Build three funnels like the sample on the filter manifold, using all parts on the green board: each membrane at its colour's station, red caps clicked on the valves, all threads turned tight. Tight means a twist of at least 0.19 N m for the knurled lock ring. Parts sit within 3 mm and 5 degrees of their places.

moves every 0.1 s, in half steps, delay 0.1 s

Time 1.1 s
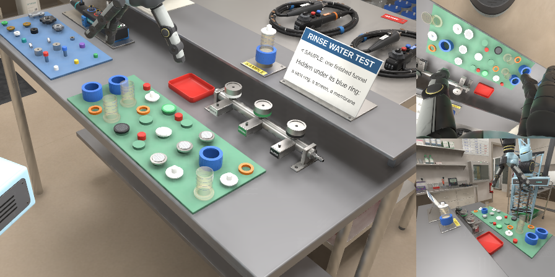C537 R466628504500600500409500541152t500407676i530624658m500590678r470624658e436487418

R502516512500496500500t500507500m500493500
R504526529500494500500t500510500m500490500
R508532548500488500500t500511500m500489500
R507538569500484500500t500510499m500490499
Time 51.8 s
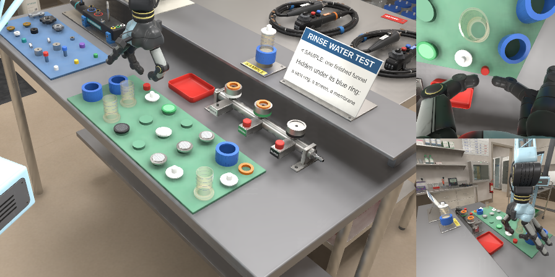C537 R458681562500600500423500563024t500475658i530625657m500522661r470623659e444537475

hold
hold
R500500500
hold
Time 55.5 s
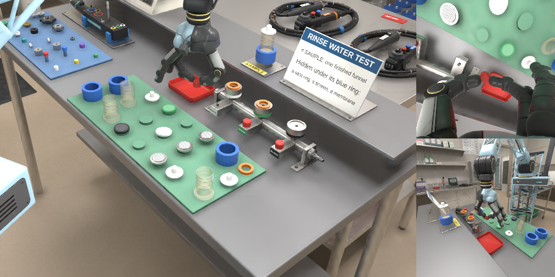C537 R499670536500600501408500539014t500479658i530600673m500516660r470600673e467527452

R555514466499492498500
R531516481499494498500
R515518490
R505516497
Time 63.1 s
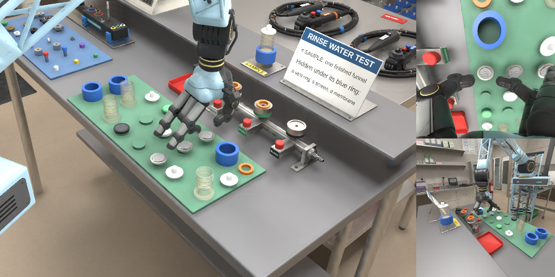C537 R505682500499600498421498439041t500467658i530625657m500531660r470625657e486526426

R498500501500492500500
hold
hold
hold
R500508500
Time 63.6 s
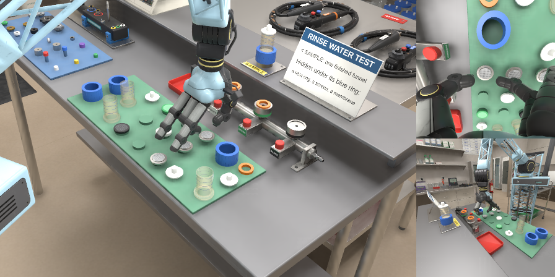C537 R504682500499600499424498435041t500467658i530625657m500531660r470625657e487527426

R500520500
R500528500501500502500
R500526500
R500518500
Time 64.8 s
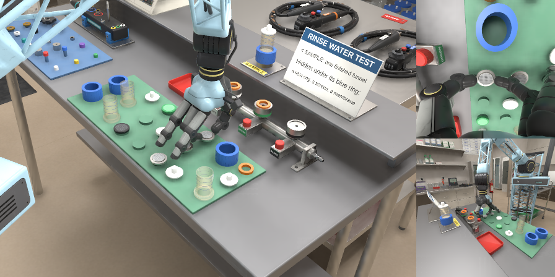C537 R505688500498600499424498435033t500471659i530623658m500527661r470624658e489531428

R500496500i500492506m500494498r500492506
R500486500i500492506
R503472501500502500500i500492505r500496503
R509456504500506500500i500492505r500495503
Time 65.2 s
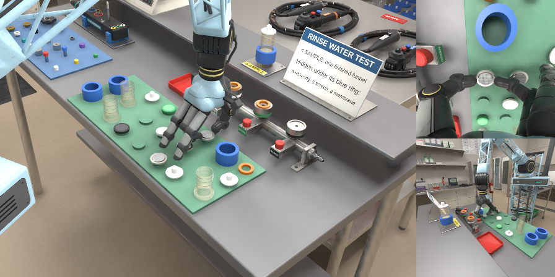C537 R505688500498600499424498435033t500470658i530614665m500527660r470613667e488530427

R523444508500516500500i500492505
R538436516500528500500i500492504r500498501
R555436523500540500500r500497502
R572438532500552500500i500496502r500496502
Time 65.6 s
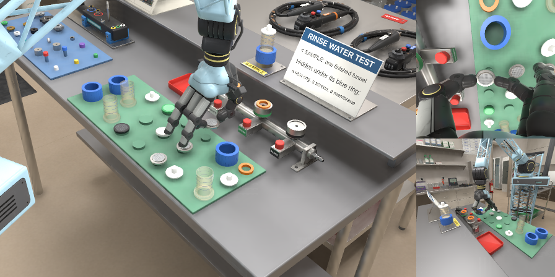C537 R509677502498600499418498443033t500470658i530604672m500527660r470608670e486526424

R585444536500560500500
R594452540500566500500
R591464540500564500500r500496502
R581478536500558500500
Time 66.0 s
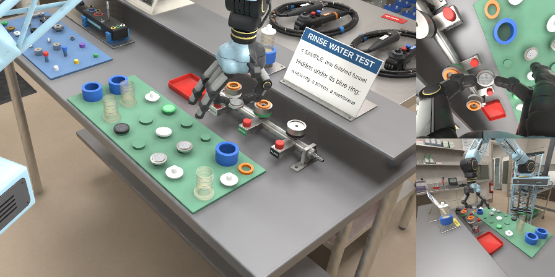C537 R525666508498600500402498480033t500470658i530601673m500527660r470604672e486526426

R562492528500546500500
R549504519499534498500
R532512513501522497500
R514518506501512497500
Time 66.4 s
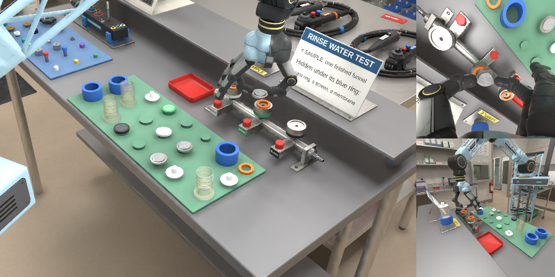C537 R539663514497600501401497514033t500470658i530600673m500527660r470601673e488532431

R505516502
R500514500
R500508500
hold
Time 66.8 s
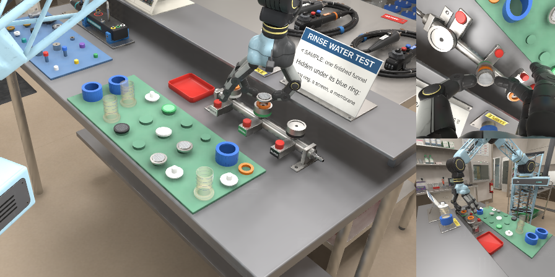C537 R541667515498600501402498519033t500470658i530600673m500527660r470601673e489535433

hold
hold
hold
R500506500501502502500
R500514500
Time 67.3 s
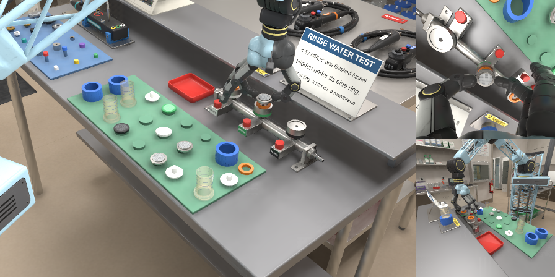C537 R541667515498600501402498519033t500470658i530600673m500527660r470601673e489535433

R500518500501500502500
R500512500
R500506500
R500504500
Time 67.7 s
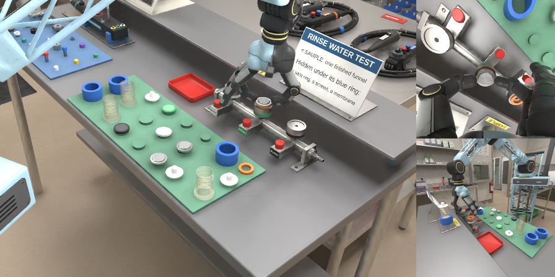C537 R541670515497600502402497519033t500470658i530600673m500527660r470601673e490537433

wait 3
Rt500502499m500497499
Rt500500501m500499500
Rt500499500m500501500
hold
Rt500498500m500502500
R500500500t500498500m500502500
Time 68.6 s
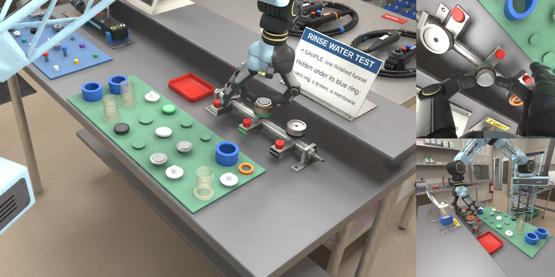C537 R541670515497600502402497519035t500470658i530600673m500528660r470601673e490537433

Rt500496500m500504500
R499498498t500497500i500503498m500503500r500503498
R497492499t500498500i500513492m500502500r500513492
R494484497i500518488r500516490
R484478491i500518488r500516489
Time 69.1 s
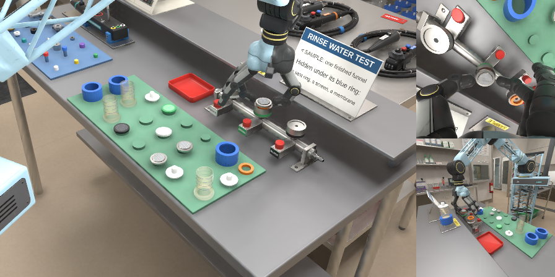C537 R540670515497600502402497519042t500467658i530607670m500532661r470608670e490537433

R471478484i500513491r500512491
R452486474i500507494r500508493
R434498465i500503497r500505495
R416508454i500502498r500503497
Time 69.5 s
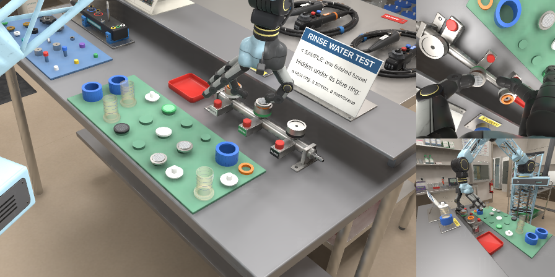C537 R533666511497600502402497519042t500466658i530622659m500532661r470622659e487530430

R404514447498500501500
R397520444
R395524443
R400528444
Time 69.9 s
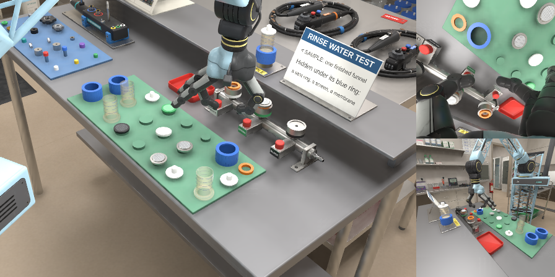C537 R514670501498600502402497519042t500466658i530625657m500532661r470624657e480520427

R406530448
R420532456
R434532465498500501500
R455530474m500499500
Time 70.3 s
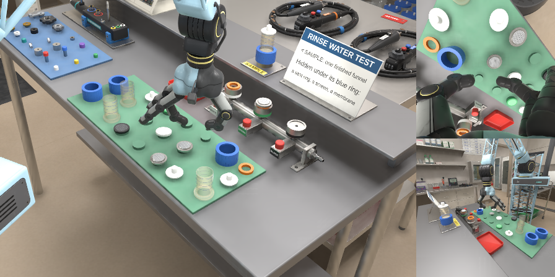C537 R496676491498600501402497519042t500466658i530625657m500532661r470625657e473513427

R471528484
R487522493
R496518497500500500500
R500510500
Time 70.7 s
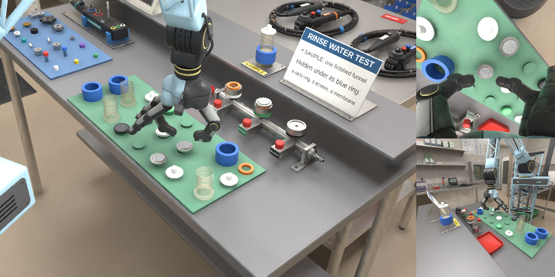C537 R491681489497600501402497519041t500466658i530625657m500531660r470625657e472514430

R500504500
hold
hold
R500510500
R500520500
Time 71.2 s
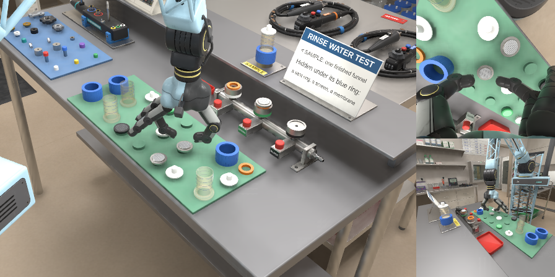C537 R491682489498600501402498519041t500466658i530625657m500531660r470625657e472514431

R500528500
R500526500
R500520500
R500512500t500503500m500498500
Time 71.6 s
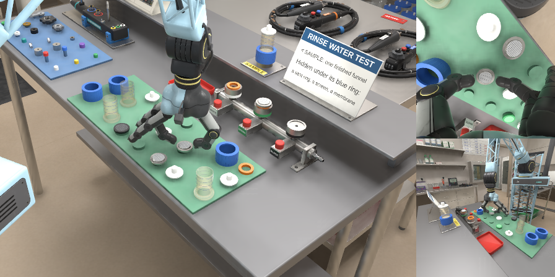C537 R491687489498600501402497520041t500466658i530625657m500531660r470625657e474518433

R500506500t500506500m500494500
R500504500t500509500m500491500
Rt500511500m500493500
Rt500500499i500498502m500498498r500498502
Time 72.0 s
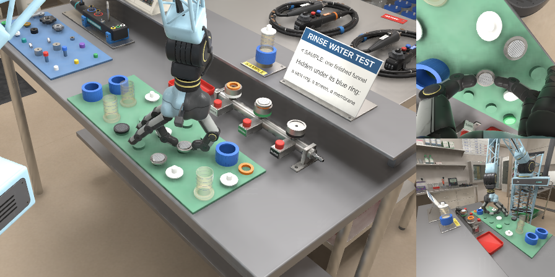C537 R491688489498600501402498520033t500471659i530625657m500527661r470625657e474519434

Rt500501498i500493506m500495497r500495504
Ri500493506m500494496r500493506
Rt500503498i500492506m500493498r500492506
R500496500i500492506m500494498r500492506
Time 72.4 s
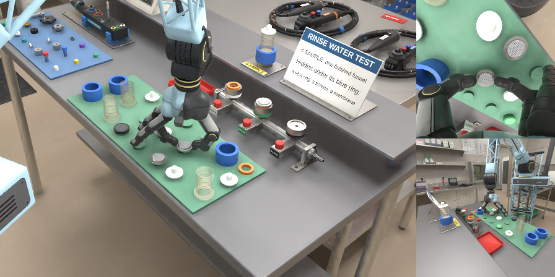C537 R491689489498600501402498520033t500470658i530619662m500527660r470619661e474519434

R500486500i500492506r500492506
R502472504i500492505r500492505
R507458510i500492505r500492505
R516448526i500492505r500492505
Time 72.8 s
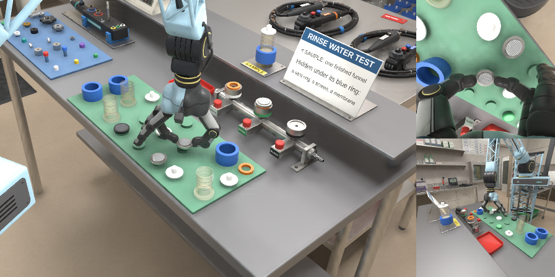C537 R491685489498600501402498519033t500470658i530609669m500527660r470610668e473517433

R526442540i500492504
R536444560i500494503r500495503
R546446578r500495503
R555454591
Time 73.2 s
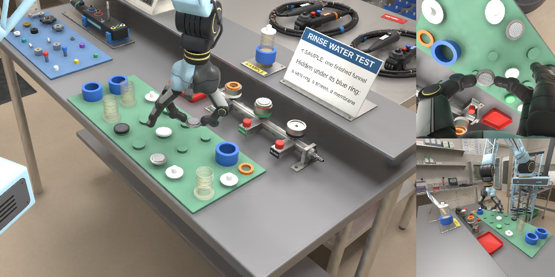C537 R497674498498600501402498519033t500470658i530601673m500527660r470603672e472514430

R560462600
R563470600
R561474601
R558478596
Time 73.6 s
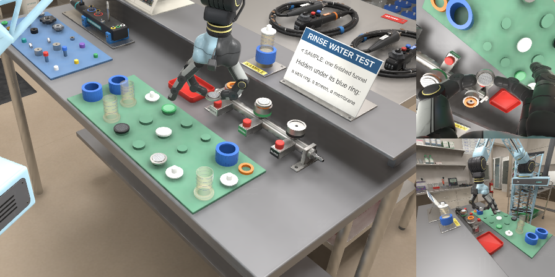C537 R509666517497600501402497519033t500470658i530600673m500527660r470600674e476521435

R552486585
R544496570
R532504551
R521508534
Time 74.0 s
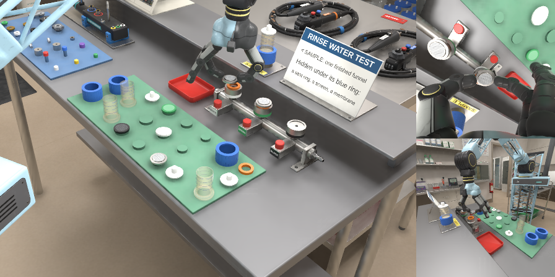C537 R520664533497600500402497520033t500470658i530600673m500527660r470600674e479532443

R509510518
R504512507
R503512501
hold
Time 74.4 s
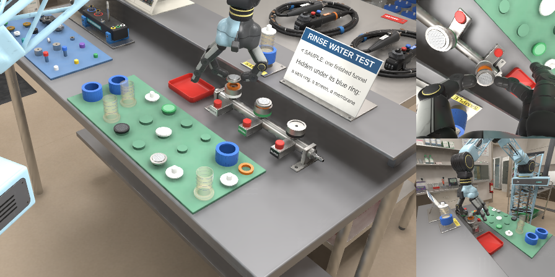C537 R522666537498600501402497520033t500470658i530600673m500527660r470600674e480537447

R500504500
hold
hold
R499506498504500498500
R498512496508500498500
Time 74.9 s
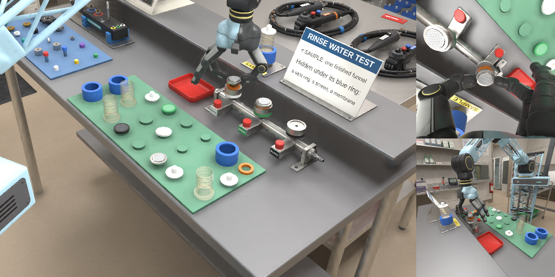C537 R522667537498600501402498520033t500470658i530600673m500527660r470600674e480538447

R498514496
R499512498
R501510502
hold
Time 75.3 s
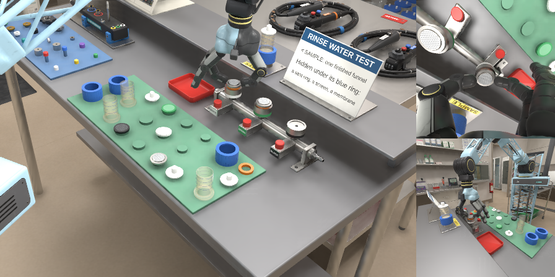C537 R522670537499600504402498520033t500470658i530600673m500527660r470600674e481537446

R500502500
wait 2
Rt500502499m500497499
R500500500t500501500m500499500
Rt500499500m500501500
hold
Rt500498500m500502500
Rt500498500m500502500
Rt500497500i500503498m500504500r500503498
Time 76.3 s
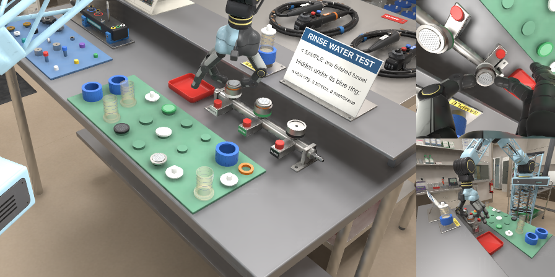C537 R522670537499600504402498519036t500469658i530600673m500528660r470600674e481538446

Ri500513492m500503500r500514492
R500492500i500515491r500516490
R497486499i500514491r500516489
R490482498498494501500i500511492r500513490
R478484496497488499500i500510493
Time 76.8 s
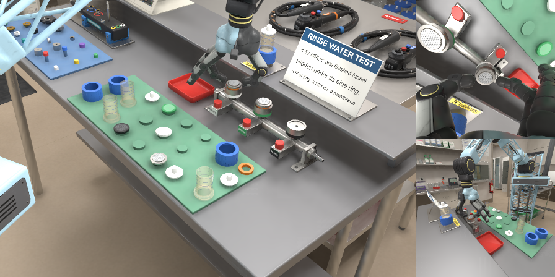C537 R522669537499600504402498519041t500467658i530614665m500531660r470615665e481537446

R457490496497474499500r500506495
R434498492499462498500i500504496
R412508488500448500500
R393516487498438501500i500501499r500501499
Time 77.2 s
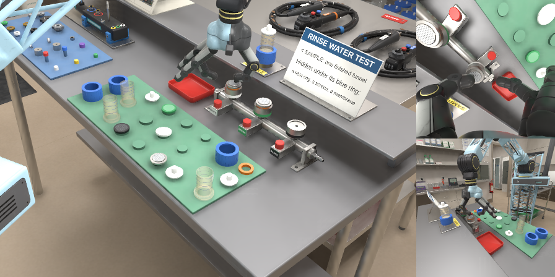C537 R514667536499600503400499503041t500466658i530623658m500531660r470624658e479533445

R385524484497432499500
R383532485497432499500
R396538488500440500500
R415538489500450500500
